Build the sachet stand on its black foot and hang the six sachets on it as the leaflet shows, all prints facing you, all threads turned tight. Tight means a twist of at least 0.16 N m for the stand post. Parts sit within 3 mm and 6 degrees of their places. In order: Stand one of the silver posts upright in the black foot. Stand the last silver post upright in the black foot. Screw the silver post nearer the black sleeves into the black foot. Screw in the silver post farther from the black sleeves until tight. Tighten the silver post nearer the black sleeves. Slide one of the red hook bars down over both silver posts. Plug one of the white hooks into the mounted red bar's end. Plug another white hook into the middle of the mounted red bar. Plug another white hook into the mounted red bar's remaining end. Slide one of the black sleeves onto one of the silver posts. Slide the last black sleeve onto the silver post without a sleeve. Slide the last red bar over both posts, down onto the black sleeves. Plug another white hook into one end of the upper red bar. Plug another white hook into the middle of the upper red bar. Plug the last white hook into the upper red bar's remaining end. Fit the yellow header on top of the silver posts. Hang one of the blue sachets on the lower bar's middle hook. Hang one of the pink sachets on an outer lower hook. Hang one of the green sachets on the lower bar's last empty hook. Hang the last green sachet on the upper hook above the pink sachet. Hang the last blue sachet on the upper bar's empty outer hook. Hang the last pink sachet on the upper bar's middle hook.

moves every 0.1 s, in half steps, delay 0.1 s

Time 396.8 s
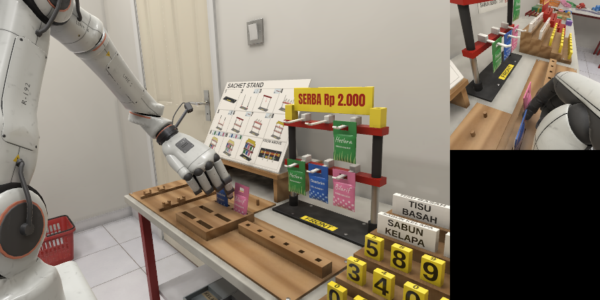C513 R493578463536589527558502419037t521526676i522607678m509562605r486557593l470555585e426466386

Rt500506500i500495500
Rt500503499i500498499
Rt500506499i500494499m500500498r500500498l500501498
Rt501509498i501490498m500499495r500500496l501500496
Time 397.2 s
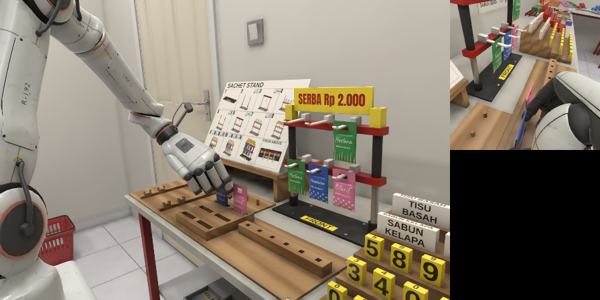C513 R493578463536589528558502419032t521530677i522603678m509562605r486557593l470555585e426466386

Rt501510499r500500496l501501496
Ri501490499m500500495r500500496l501501496
Rm500500495r500500496l501501496
R500496498m500500496r500501496
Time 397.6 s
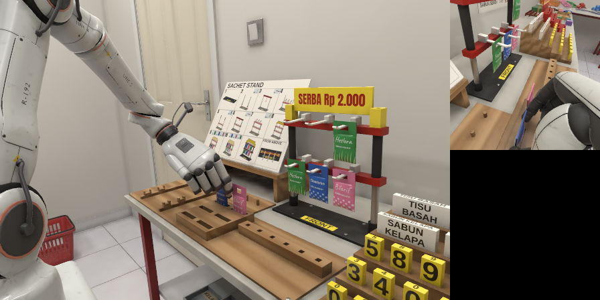C513 R493578463536589527558502419028t521532677i522601678m509561600r486557589l470556580e426466386

R500490498m500500496r500501496l500501497
R500480498i501492498m500500496r500501496l500501497
R500462498t501511498i501490498m500500496r500501496l500501497
R500442498m500501497l500501497
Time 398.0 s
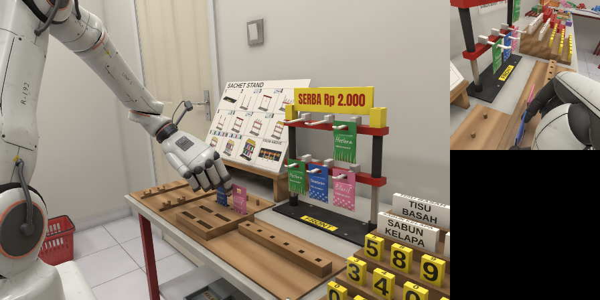C513 R493576463536589528558502419027t522532677i522600678m509561594r486558583l470558576e426465385

R502420498m500502497r499502498
R504410496
R514402495
R524406491m500501499r500502499l500501499
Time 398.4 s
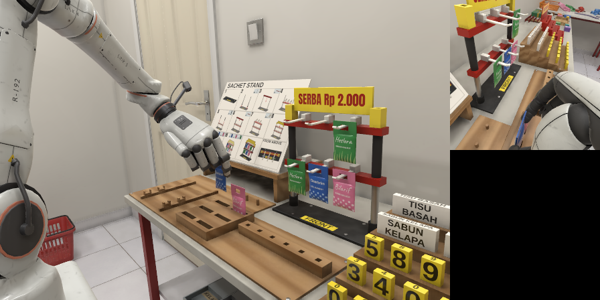C513 R493561463536589528558502419027t522533676i522600678m509563590r486560580l469559573e424462378

R539418481
R553434466
R564450450
R570464439
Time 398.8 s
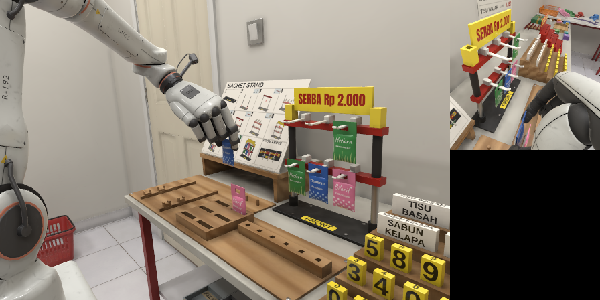C513 R501543459535589528558502419027t522533676i522599678m509564589r486561580l469560572e424460371

R574472433
R575474431
R572476439
R568482453498502498500
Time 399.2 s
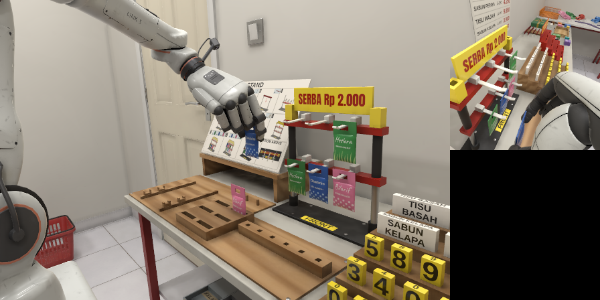C513 R517536445535589528559502419027t522533676i522599678m509564589r486561580l469560572e424458363

R559488476
R550496494
R532500505
R520502509
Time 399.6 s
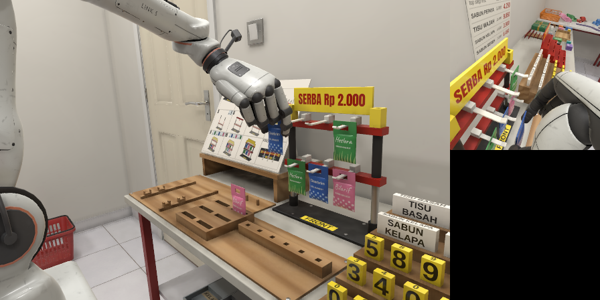C513 R530534439535590527558502419027t522533676i522599678m509564589r486561580l469560572e427458363

R508500506
hold
R500498498
hold
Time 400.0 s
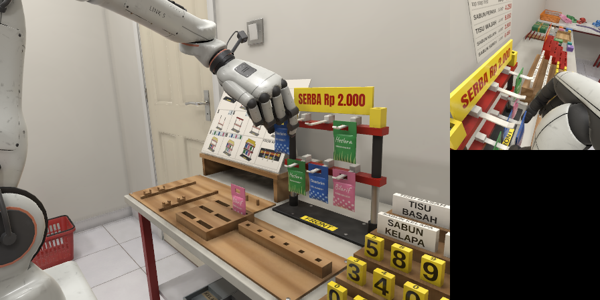C513 R533534440536590526558501418027t522533676i522599678m509564589r486561580l469560572e428459365

hold
R502498502502500498500
R504500506
R510502512
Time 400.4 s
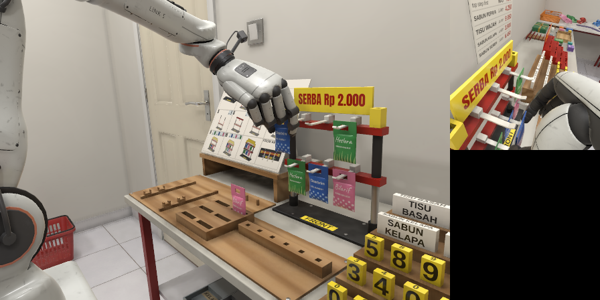C513 R533534441537589527558501418027t522533676i522599678m509564589r486561580l469560572e429459365

R517502515502500498500
R523504515
R527504515
R529502517
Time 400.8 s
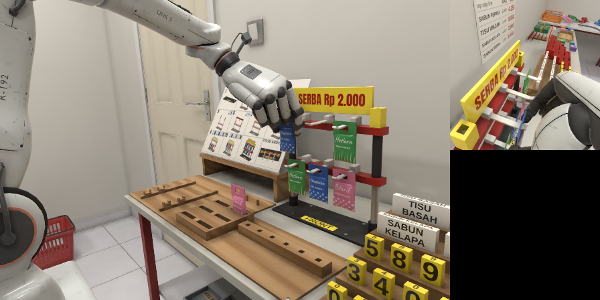C513 R537535445537589528558501418027t522533676i522599678m509564589r486561580l469560572e431460369

R525500515
R516500509
R510500504
hold
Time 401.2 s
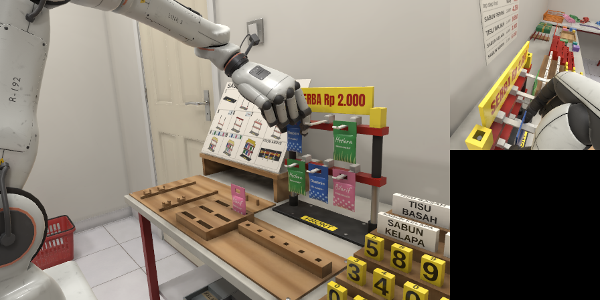C513 R542536448537589527558501418027t522533676i522599678m509564589r486561580l469560572e435462373

hold
R498498498
hold
Rt500507499i501493499
Rt500502500i500498500
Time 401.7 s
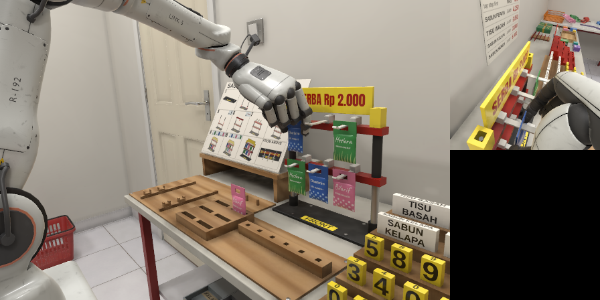C513 R542536448537588528558501418027t522533676i522599678m509564589r486561580l469560572e435462373

Rt500499500i500501500
Rt500499500i500501500
Rt500498500i500501500
Rt500498500i500502500
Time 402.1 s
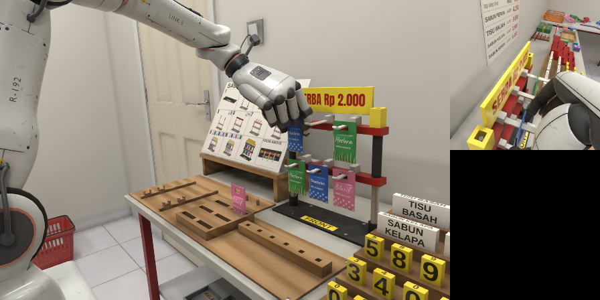C513 R542536448537588528558501418031t521531677i522602678m509564589r486561580l469560572e435462373

Rt500495500i500505500m500499503r500499502l500499502
Rt500495500i500506500m500499508r500500505
Ri500503500m500497510r500499506l500498505
Rm500499510r500499504l501497508
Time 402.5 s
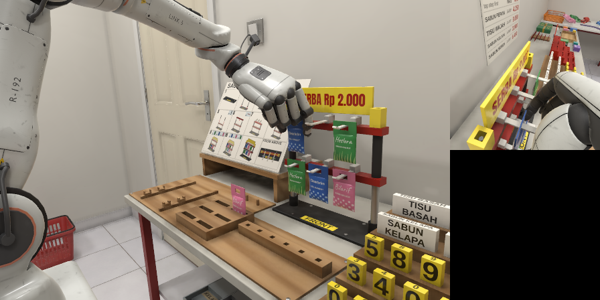C513 R542536448537588528558501418038t521526677i521607678m509563595r486561583l468559574e435462373

Rm500500508r500495506l501499505
Rr500497507l500501504
Rm500500503r500499506l501500502
Rr500500503l501500502
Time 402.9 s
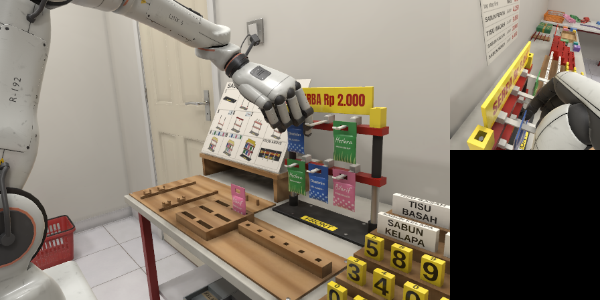C513 R542536448537588528558501418038t521525677i521607678m509562604r486557591l469557581e435462373

Rr500500502
Rt500504500i500497500l501499502
Rt500506500i500495500
Ri500495500
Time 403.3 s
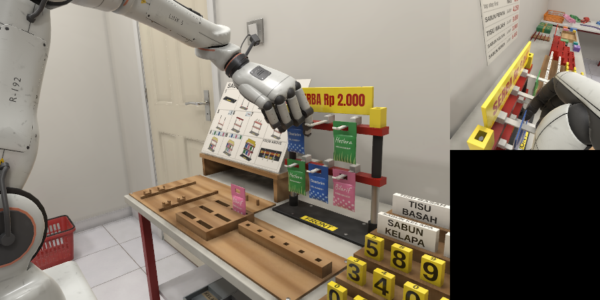C513 R542536448537588528558501418035t521527677i522606678m509561605r486557594l470556584e435462373

Rt500505500i500495500
Rt500503499i500497499r500500499
Rt500506499i500494499m500500497r500501497l500500498
Rt501510498i501490498m500499495r500500496l500500496
Rr500500496l501500496
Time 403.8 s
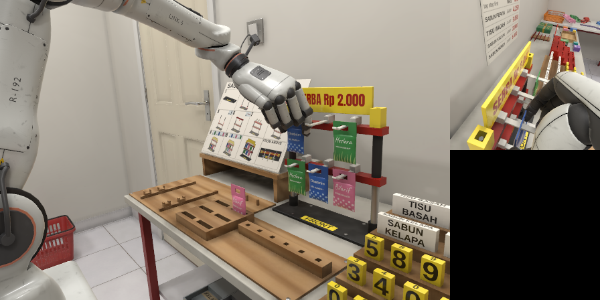C513 R542536448537588528558501418031t521530676i521603678m509562604r486557593l470556584e435462373

Rt501510499i501490499m500500495r500500496l501501496
Rm500500495r500500496l501501497
Rm500500496r500501496l500501497
Rm500500496r499501496l500501497
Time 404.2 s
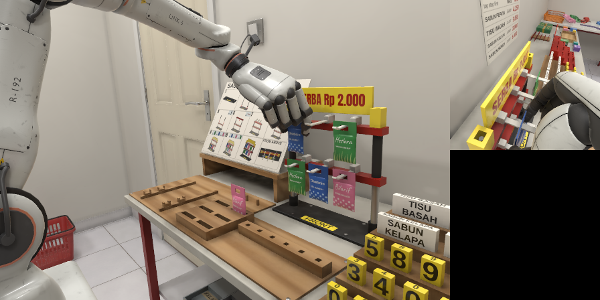C513 R542536448537588528558501418028t522532677i521601678m509561597r486557587l470557578e435462373

R500496498m500500496r499501496l500501497
R500496496i501492498m500500496r500501496l500501497
Rm500501497r500501497l500501497
Rt500511498i501490498m500502498r500502498
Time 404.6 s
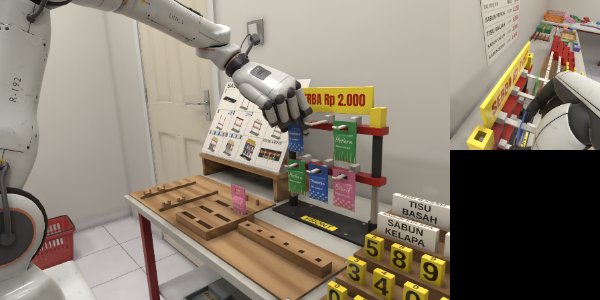C513 R542535448537588528558501418027t522533677i522600678m509561592r486558582l469558574e435462373

R500500496
Rm500502498r499502499
hold
R498498498
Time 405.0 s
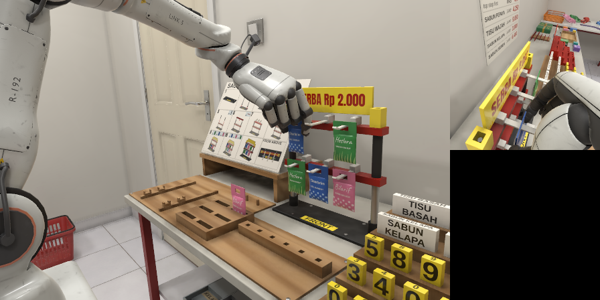C513 R543536448537588528558501418027t521533676i521600678m509563590r486560580l469559572e435462373

hold
Rt501507499i501493499r500501499
Rt500502500i500498500r500500499
Rt500499500i500501500r500499500
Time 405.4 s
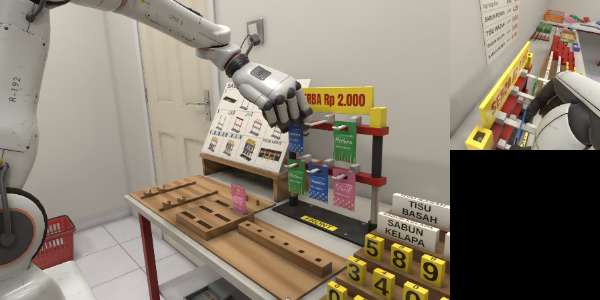C513 R542536448537588528558501418027t521534676i522600678m509564589r486561580l469559572e435462373

Rt500499500i500501500
Rt500498500i500501500
Rt500498500i500502500r500501500
Rt500494500i500505500m500499503r500500502l500499502
Rt500494500i500506500m500499508r500497504
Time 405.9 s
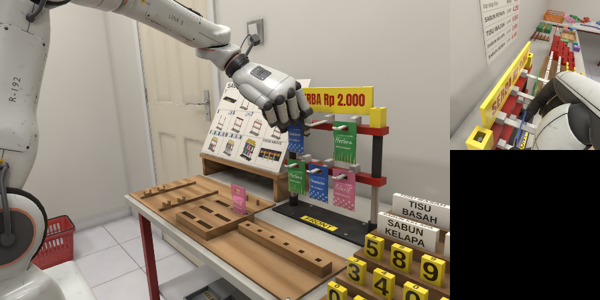C513 R542536448537588528558501418033t521530677i521604678m509564589r486560580l469559572e435462373

Rt500496500i500503500m500499508r500498508l501498507
Rm500500509r500499506l501499505
Rm500499508r500500504
Rm500499507r500500503l501498504
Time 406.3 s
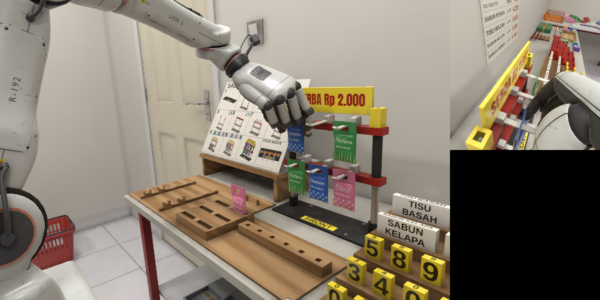C513 R542536448537588528558501418039t521525677i521608678m509563600r486558588l469557579e435462373

Rr500500503l501498504
Rr500500503l501499504
Rr500500503
R498498496l500500502
R488494488
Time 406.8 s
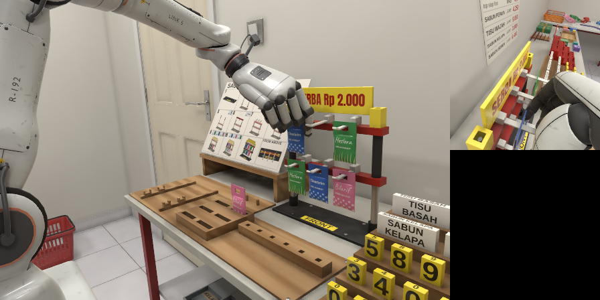C513 R542536448537588528558501418038t521525677i521608678m509562605r486557592l470555584e435462373

R473492481
R453488470
R435490462
R423504469498500502500
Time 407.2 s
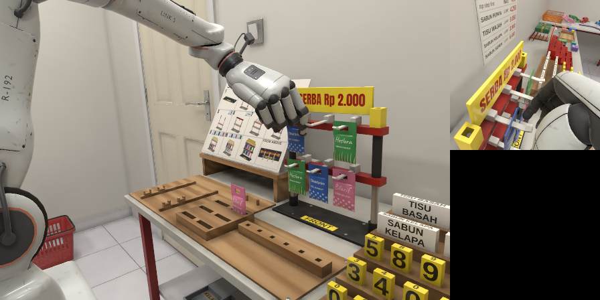C513 R537535444538588528558501419038t521525677i521608678m509562605r486557593l470555585e431460369

R417526483496500504500
R418546497
R418556505496500506500
R416562509496500508500
